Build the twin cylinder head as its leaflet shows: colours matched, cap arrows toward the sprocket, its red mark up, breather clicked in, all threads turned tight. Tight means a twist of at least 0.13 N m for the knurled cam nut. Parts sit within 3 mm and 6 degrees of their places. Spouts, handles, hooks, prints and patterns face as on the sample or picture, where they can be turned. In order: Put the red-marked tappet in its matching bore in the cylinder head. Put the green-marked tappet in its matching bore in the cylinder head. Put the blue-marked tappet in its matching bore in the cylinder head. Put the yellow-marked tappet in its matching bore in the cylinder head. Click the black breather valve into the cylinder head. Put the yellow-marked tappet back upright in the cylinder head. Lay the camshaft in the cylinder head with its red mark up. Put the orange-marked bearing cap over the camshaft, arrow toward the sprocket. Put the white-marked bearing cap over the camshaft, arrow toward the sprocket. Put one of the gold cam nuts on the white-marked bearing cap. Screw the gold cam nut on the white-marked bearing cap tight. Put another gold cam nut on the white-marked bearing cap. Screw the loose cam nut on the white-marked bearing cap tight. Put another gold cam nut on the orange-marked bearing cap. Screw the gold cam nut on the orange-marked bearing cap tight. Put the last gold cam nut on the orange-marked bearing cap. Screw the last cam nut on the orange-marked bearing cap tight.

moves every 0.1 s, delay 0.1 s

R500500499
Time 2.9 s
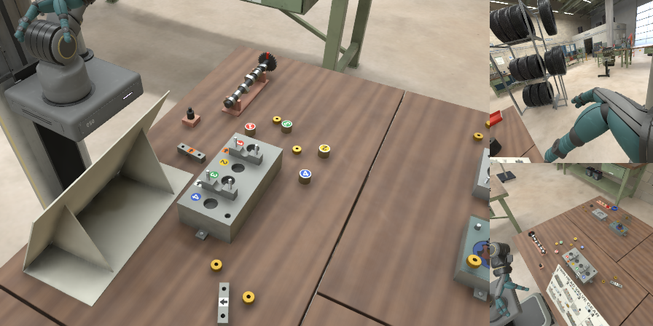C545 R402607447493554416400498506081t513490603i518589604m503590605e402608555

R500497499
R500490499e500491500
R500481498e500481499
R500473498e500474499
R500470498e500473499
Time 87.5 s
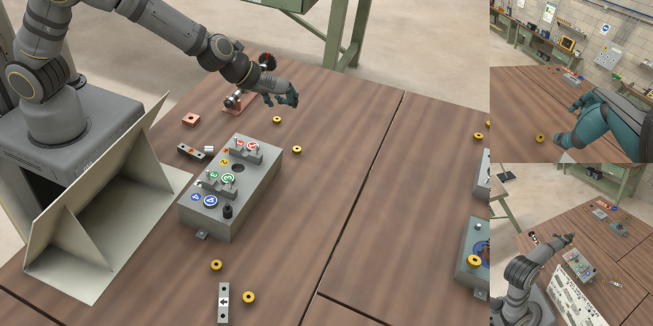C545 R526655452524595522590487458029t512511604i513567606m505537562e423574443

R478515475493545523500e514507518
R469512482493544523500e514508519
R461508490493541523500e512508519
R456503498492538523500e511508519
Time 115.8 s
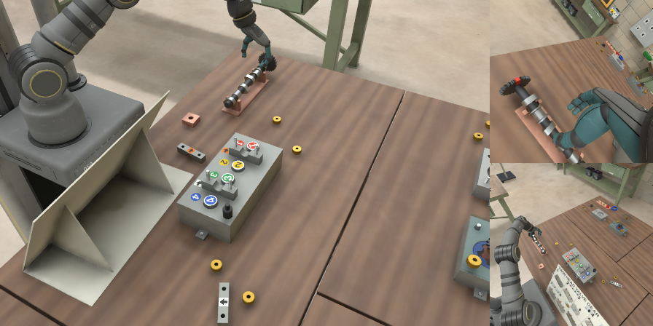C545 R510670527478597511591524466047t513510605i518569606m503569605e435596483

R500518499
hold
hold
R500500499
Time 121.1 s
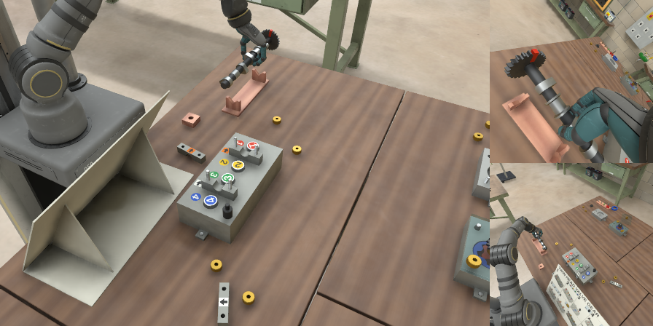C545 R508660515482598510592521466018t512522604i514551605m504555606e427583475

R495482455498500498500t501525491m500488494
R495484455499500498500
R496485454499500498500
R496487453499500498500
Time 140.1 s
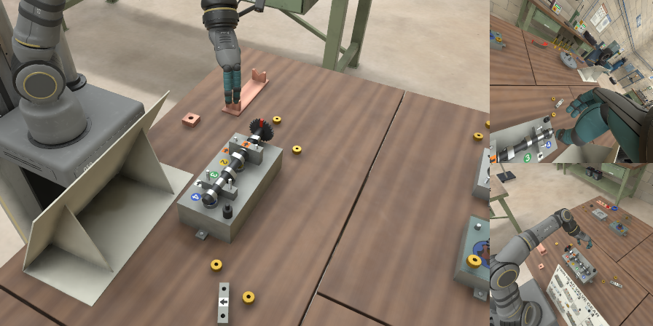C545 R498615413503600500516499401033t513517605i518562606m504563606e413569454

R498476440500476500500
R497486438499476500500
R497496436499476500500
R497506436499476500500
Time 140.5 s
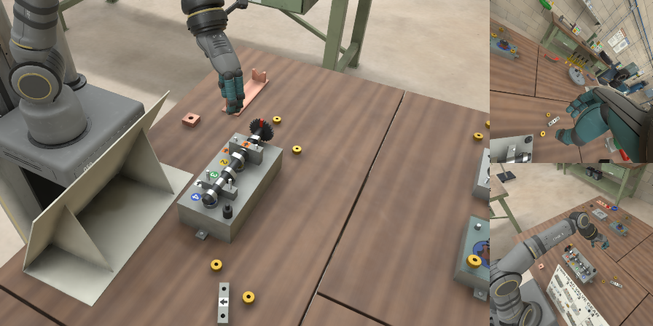C545 R497609390502600500546499411033t513517605i518562606m504563606e412569448

R497516438500476500500
R497524441500476500500
R497532445499476500500
R498538449499476500500
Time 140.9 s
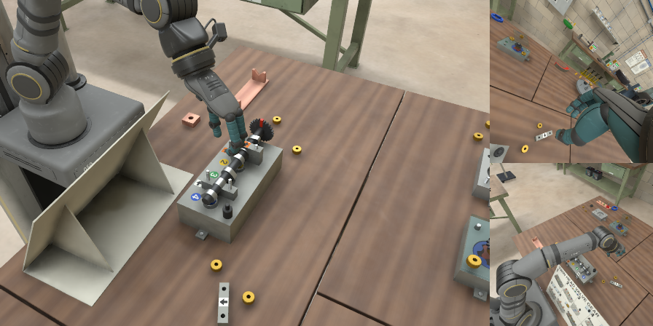C545 R496616372502600501566500425033t513517605i518562606m504563606e416572440

R498545454499476500500
R498550457500477500500
R498554461500477500500
R498558465500476500500
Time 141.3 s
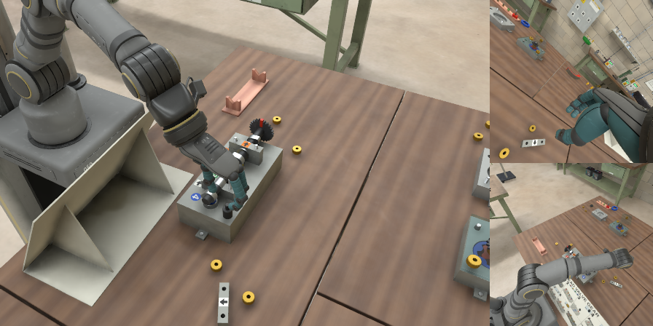C545 R496632357501600501584500446033t513517605i518562606m504563606e421578427

R499561470499476500500
R499563473499477500500
R499564477499478500500
R499566480500478500500
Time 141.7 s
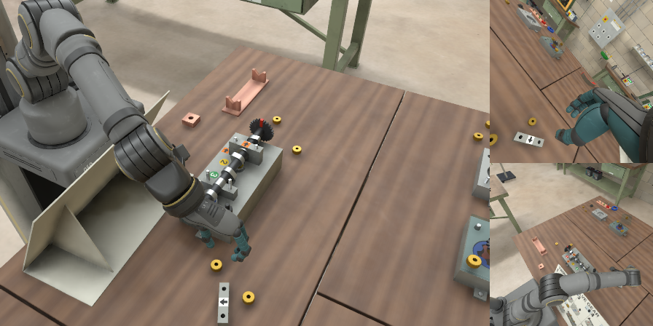C545 R495654347500600501596500471033t513517605i518562606m504563606e424589413

R499567484500479499500
R499566487500480499500
R499557490499484499500
R500546493499487500500
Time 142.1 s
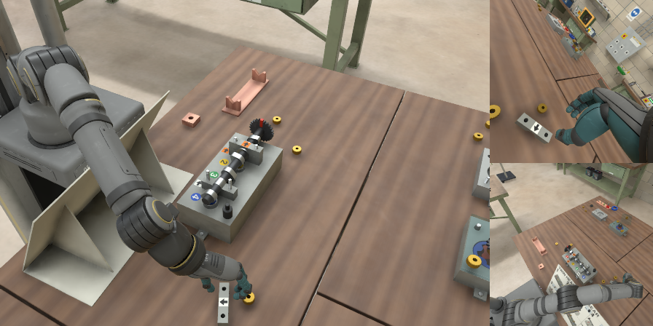C545 R495676342500600501600500494033t513517605i518562606m504563606e425605401

R500528497
hold
hold
hold
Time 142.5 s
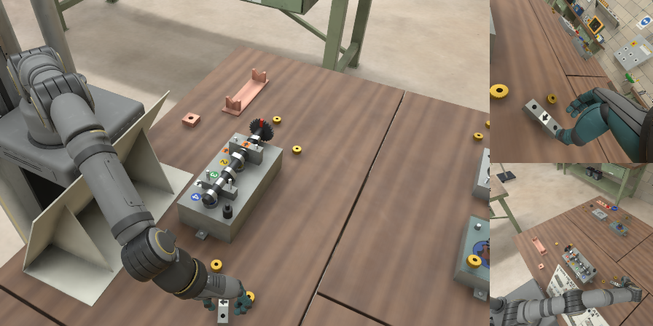C545 R495683341500600500600500501033t513517605i518562606m504563606e425612398

hold
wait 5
R499506501
R497513501500499500500
R497519501
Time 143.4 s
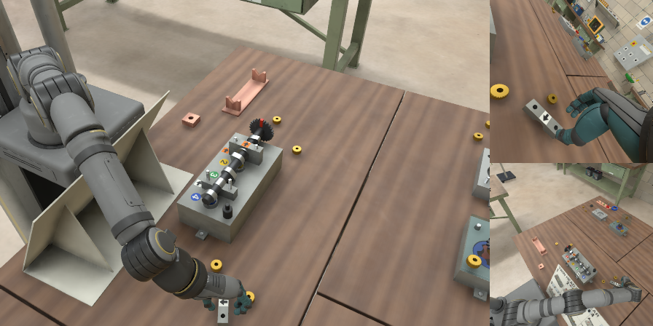C545 R495685342500600500600500501033t513517605i518562606m504563606e425612398

R498520500t500502500i500498500m500499500
R500517500t500506499i500495499m500498499
R500514500t500501500i500498500m500498500
R500508500
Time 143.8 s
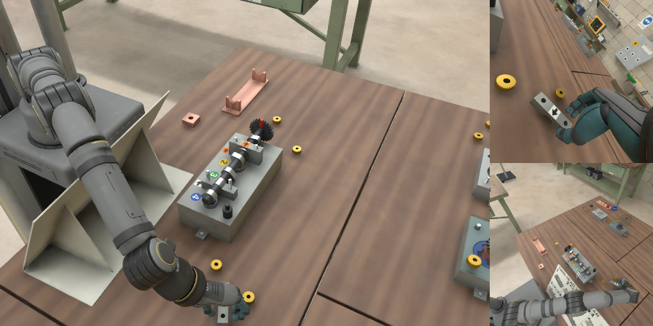C545 R494691342500600500600500502028t513520604i518559605m504561605e425616397

Ri500501500
hold
Rt500502500i500496500m500497500
Rt500505500i500495500m500495500
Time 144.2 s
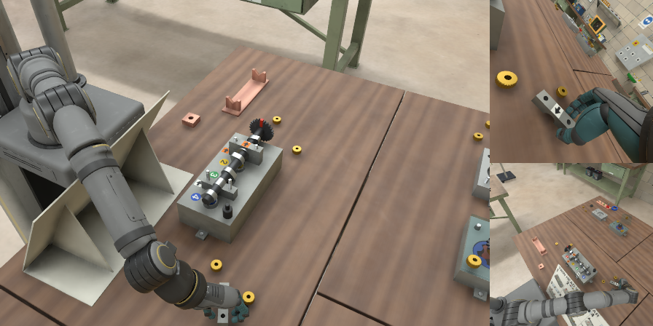C545 R494692342500600500600500501029t512518605i518559605m504560605e425616397

Rt500505500i500495500m500495500
Rt500505500i500495500m500494500
Rt500504500i500495500m500494500
Rt500504500i500495500m500494500
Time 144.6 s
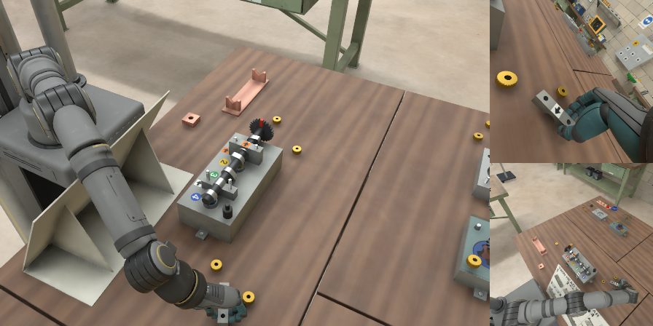C545 R494692342500600500600500501017t513524605i518553606m504553606e425616397

Rt500501500i500499500m500499500
Rt501509497i500495498m500498498
Rt502516495i500491497m500496498
Rt502520493i499488495m500494497
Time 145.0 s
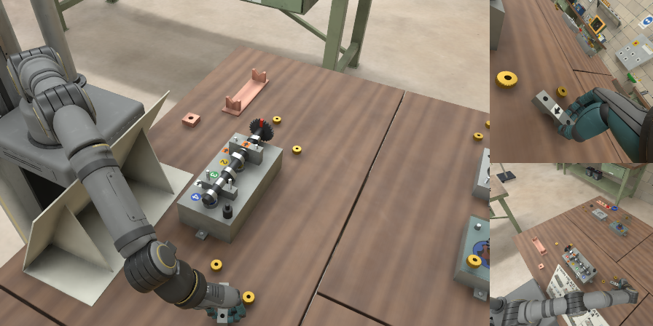C545 R494692342500600500600500501014t513525604i518552605m504552605e425616397

hold
Ri499487495m500493497
hold
hold
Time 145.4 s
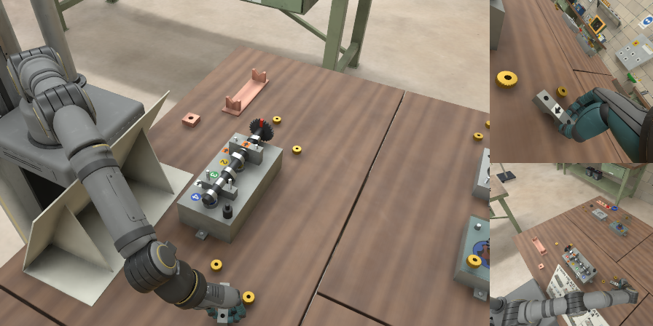C545 R494692342500600500600500501013t513526604i517551605m503552605e425616397

R499489501500503500500
R499476502500506500500
R499458505500513500500e498457516
R499446507501519500500e499449525
R499440510501523500500
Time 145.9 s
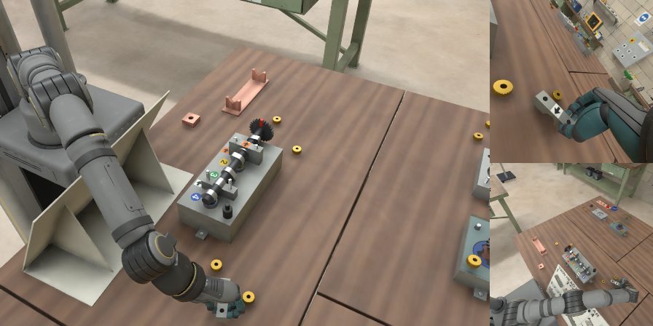C545 R494681343500600500599500489013t513526604i517551605m503552605e425605401

R498441512501524500500
R498444514501524500500
R497446516501524500500
R497449518501525500500
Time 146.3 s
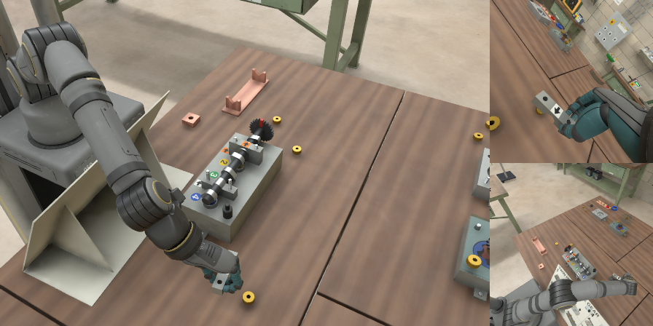C545 R494664347501600501594500465013t513526604i517551605m503552605e424588414

R497451519501525499500
R497454522501525499500
R497456524501525499500
R496458527501525500500
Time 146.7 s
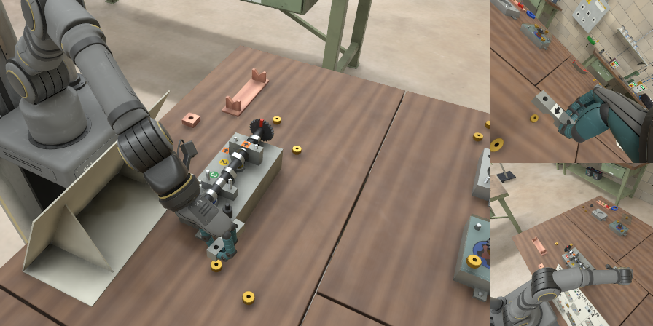C545 R493647354502600502579499439013t513526604i517551605m503552605e423578428

R496461530501525500500
R495465533501524500500
R495469536501524500500
R494473539501525500500
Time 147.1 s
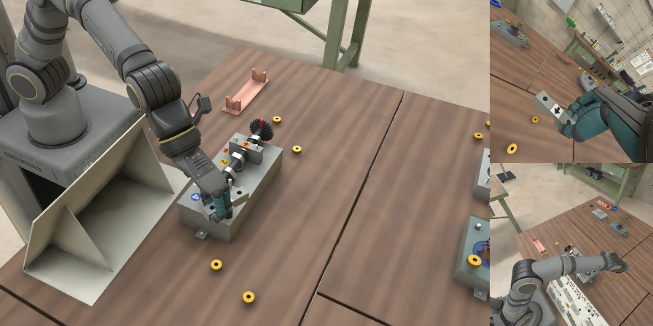C545 R491633366503600502556500417013t513526604i517551605m503552605e419573441

R494478542501525500500
R494486545501525500500
R494493547500525500500e488494527
R494502548500525500500t501519494
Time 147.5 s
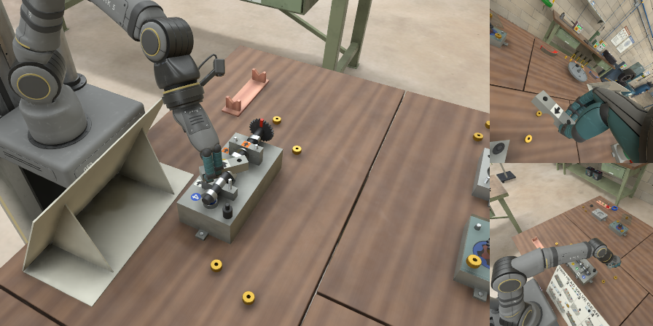C545 R489627379505600502533500405013t513526604i517551605m503552605e414570451

R494510548500525499500
R493520546500525499500
R494527543500525499500
R495535539500525500500
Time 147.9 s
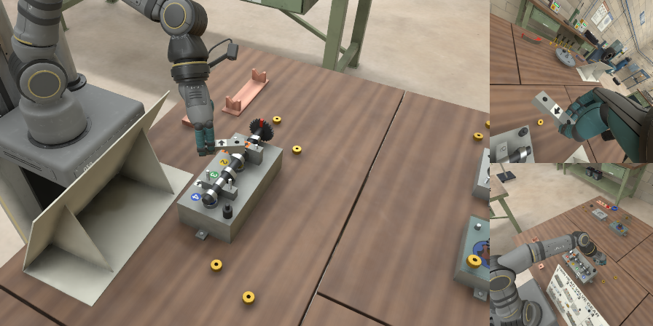C545 R486632397507600500500500400013t512526604i517551605m503552605e412570458

R496542534500525500500
R496549529500525500500
R496553524500524499500
R497550517500521499500
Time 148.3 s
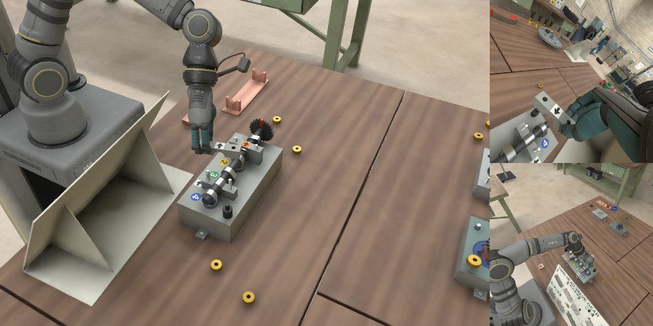C545 R485646407506600498474499403013t512526604i517551605m503552605e421575467

R498542511500517499500
R499527505
R499512502501505500500
hold
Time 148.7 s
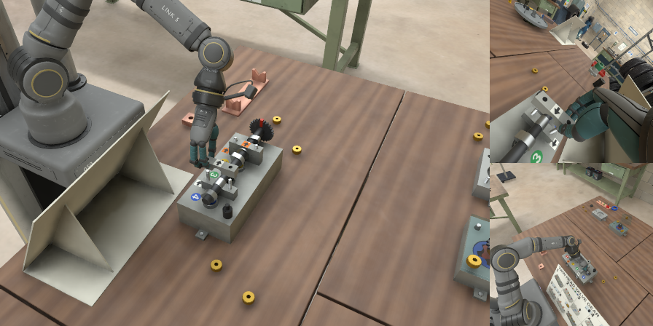C545 R485659411507600496457499410013t512526604i517551605m503552605e427581471

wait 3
R500500499
R500500498
hold
R500500498
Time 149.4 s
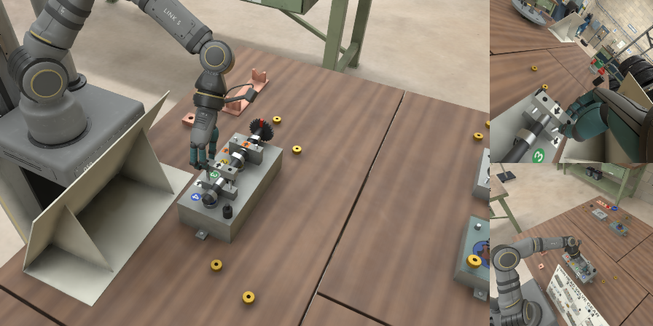C545 R485660411507600497456500410013t512526604i517551605m503552605e427581471

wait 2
R500502499
R499505499501501501500
R499508499
R500508499
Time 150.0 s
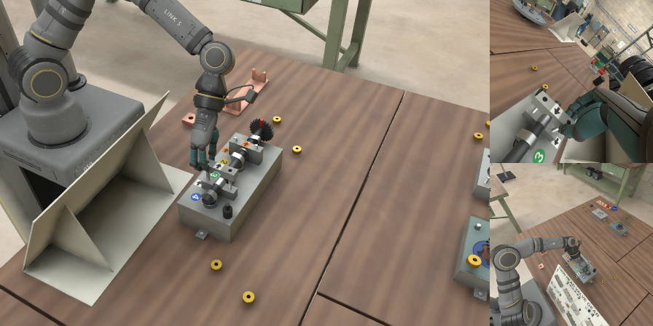C545 R484661411506600497456500410013t512526604i517551605m503552605e428581471

R500510499
R500511499
R499513499
R500513499
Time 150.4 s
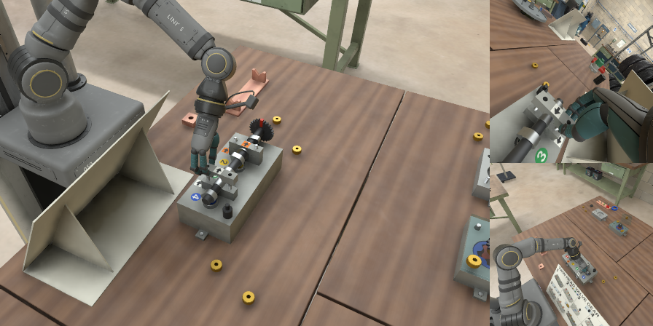C545 R484665411506600498455500410013t512526604i517551605m503552605e430583471

R500513499
R500511499
hold
R500503499
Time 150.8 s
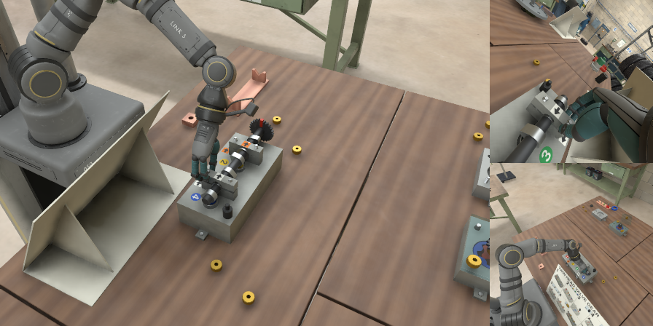C545 R484669411506600498455500410013t512526604i517551605m503552605e432585472

hold
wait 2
Rt500510497i500494498m500497499
Rt500499500i500499500m500499500
Ri500501500m500501500
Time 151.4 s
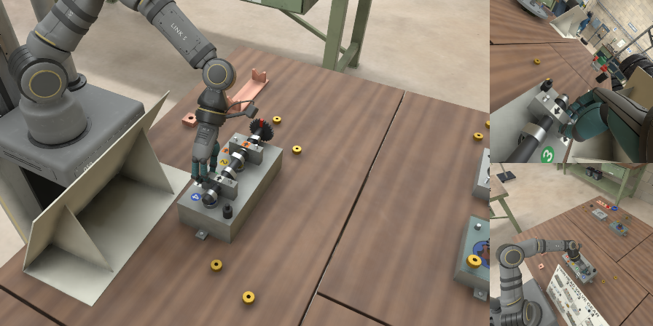C545 R484669411506600498456500410015t512525605i518552605m503552605e432585472

Rt500499500i500502500m500502500
Rt500499500i500502500m500503500
Rt500498500i500503500m500503500
Rt500495500i500505500m500505500
Rt500497500i500504500
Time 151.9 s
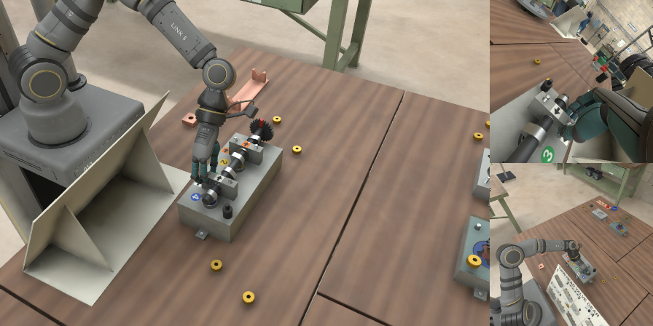C545 R485669411506600498456500410021t512522605i518555605m503555605e432585472

hold
hold
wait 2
R500492499t501496500i500505500m500504500
R500484497t501494500i500506500m500506500
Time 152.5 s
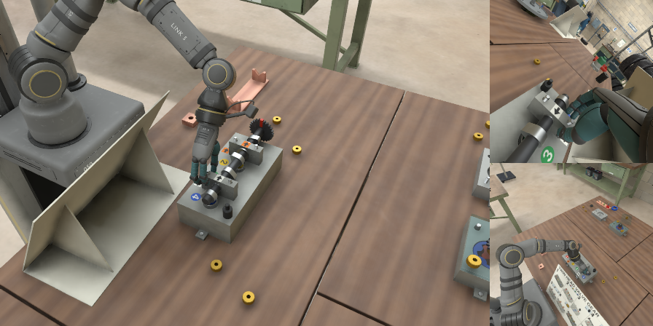C545 R485669411506600498456500410027t512520605i518559605m503559605e432585472

R505477484500496500500
R511475468500491501500t500497500
R518482451500485501500
R522491442501482501500
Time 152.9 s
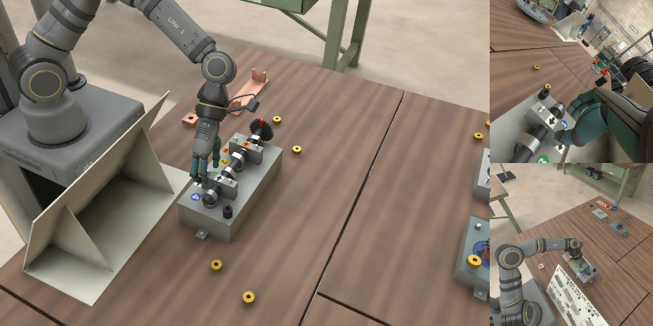C545 R487662405505600498461500408038t513514605i518564605m503565605e432583467

R523502438500480501500
R523508438500479502500
R522514439500478502500
R523517439500477501500
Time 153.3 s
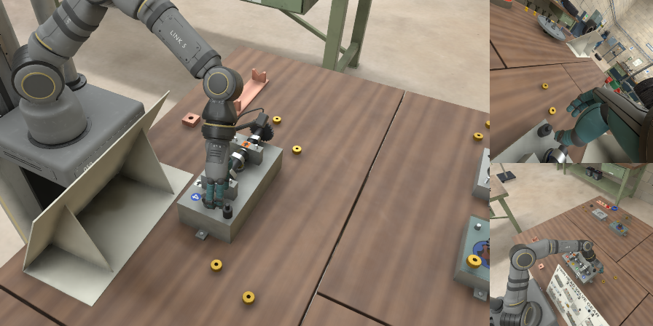C545 R495662384503600500483500401038t513514605i518564605m503565605e439587455

R522523440500478501500
R521527442500478501500
R520534446500479500500
R518538451499480500500
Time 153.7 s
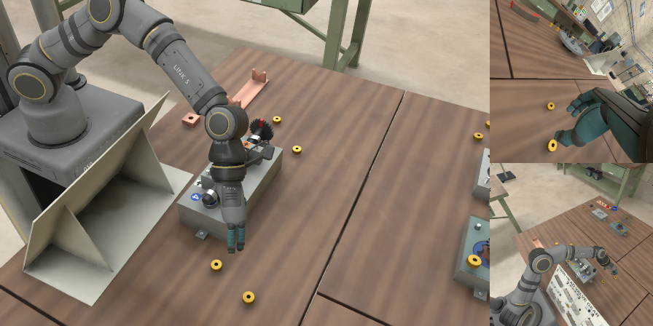C545 R502670365500600501509501400038t513514605i518564605m503565605e444596438

R514538461499484500500
R510534473499488500500
R506523486500493499500
R503512494
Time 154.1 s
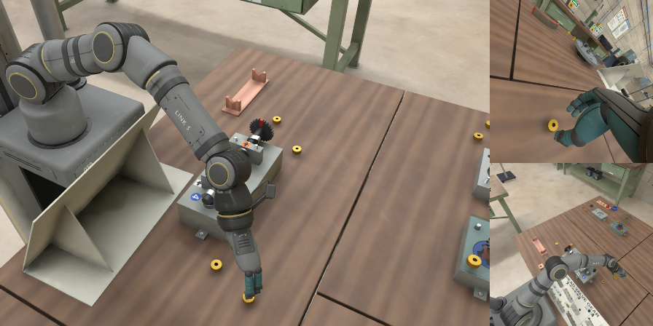C545 R507682352499600500527500404038t513514605i518564605m503565605e446605427

hold
hold
R499500500500500500500
hold
hold
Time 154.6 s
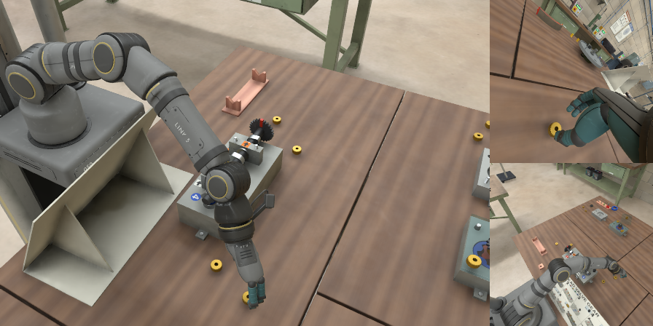C545 R507684351500600500529500404038t513514605i518564605m503565605e446606426

hold
R499499501
hold
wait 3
R499507500
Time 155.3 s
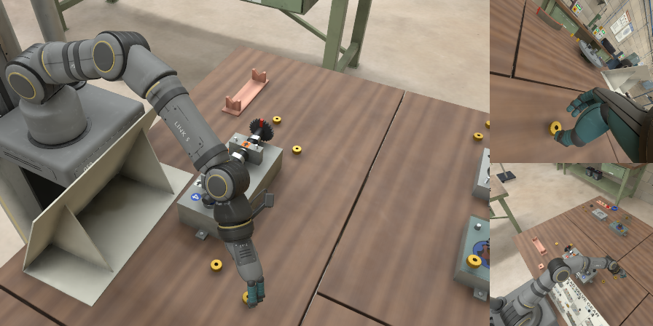C545 R507684351500600500529500404038t513514605i518564605m503565605e446606427

R498514500
R498521500
R498522499t500502500
R499520499t500506499i500497499m500498499
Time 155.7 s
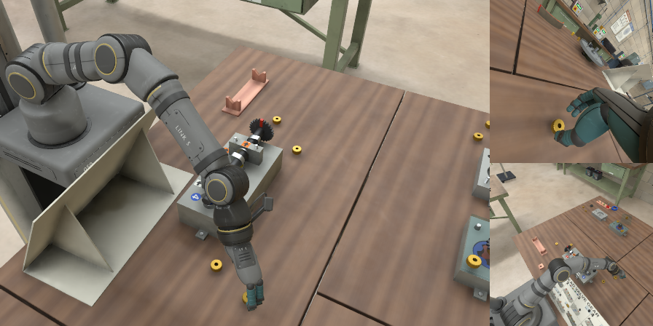C545 R507688351500600500529500404038t513514605i518564605m503565605e447609426

R500514499500499500500t500502500i500498500m500498500
R500508500
hold
R499501500t500499500
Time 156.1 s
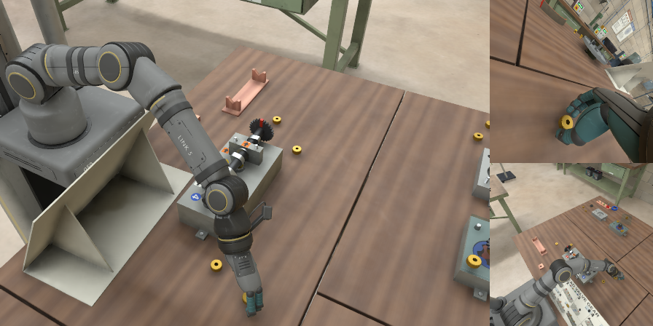C545 R507693351500600500530500404034t513517605i518562605m503563605e447611426

Rt500503500i500497500m500497500
Rt500505500i500495500m500495500
Ri500495500m500495500
Rt500505500i500495500m500495500
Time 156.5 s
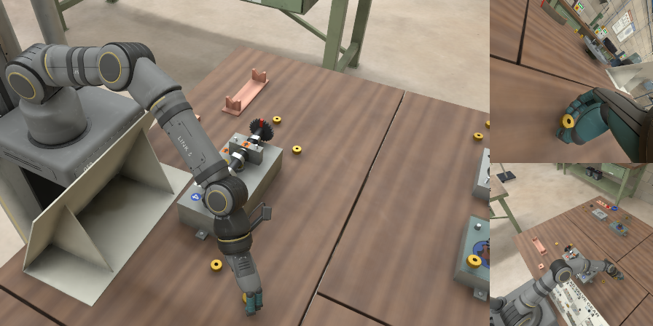C545 R507693351500600500530500404026t513520605i518558605m503559605e447611426

Rt500505500i500495500m500495500
Rt500505500i500495500m500495500
Rt500499500i500499500m500495500
Rt500504499i500498499m500499499
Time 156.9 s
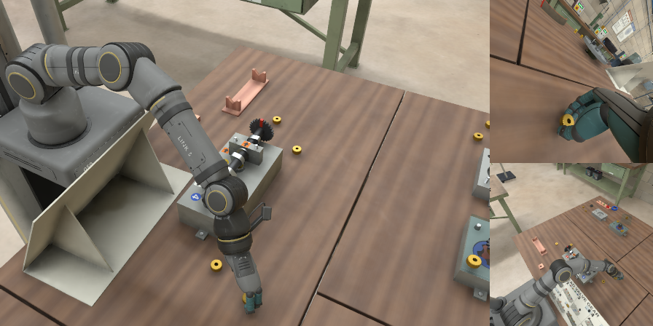C545 R507693351500600500530500404020t513522605i518555606m503554606e447611426

Rt500509497i500495498m501499498
Rt501513496i500493498m501498498
hold
Rt501510497m500496499
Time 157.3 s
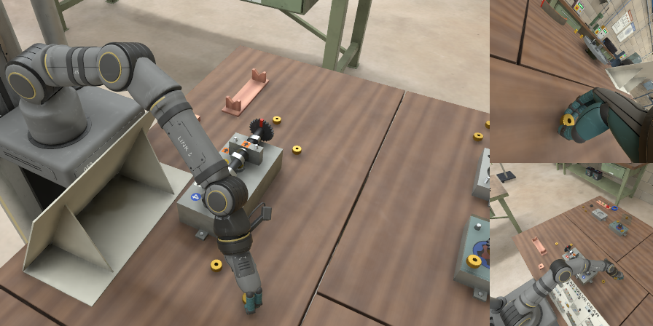C545 R507693351500600500530500404018t513524604i518554605m504555605e447611426

hold
hold
R499489502
R499478506500499500500
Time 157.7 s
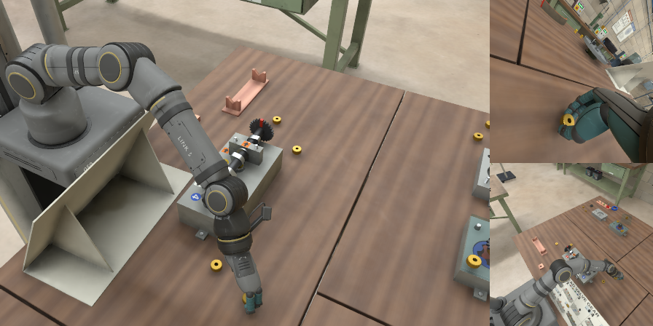C545 R507692352500600500530500404018t513524604i518554605m503555605e447610426

R497462516500497500500
R494453528500494500500
R492450539500493500500
R491452547500492500500
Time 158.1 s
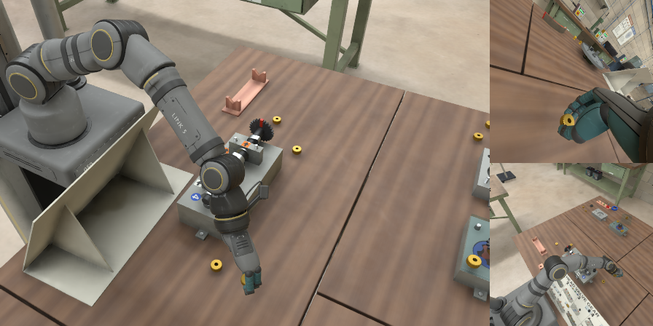C545 R505677361501600500536499407018t513524604i518554605m503555605e443597432

R491457552501492501500
R490461555501491501500
R489466558501491501500
R488471561500491500500
